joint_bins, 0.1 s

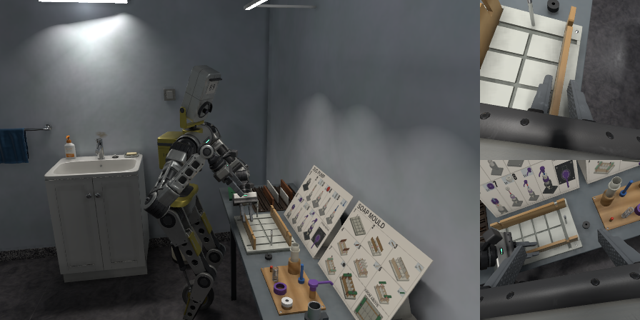R joints -13 59 50 138 -99 97 13, 342 -365 1079, 62 14 -77, 23 -97 0, 110. L joints 44 -9 -72 88 -147 67 12, 358 -244 881, 23 -61 -76, -94 -34 -1, 24. Torso joints 421. Base. Camera 572 -1724 1620, -16 94 -29, 99 17 0

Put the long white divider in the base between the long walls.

128 128 128 128 128 128 128 255 130 136 132 140 133 134 128 57 128 128 128 128
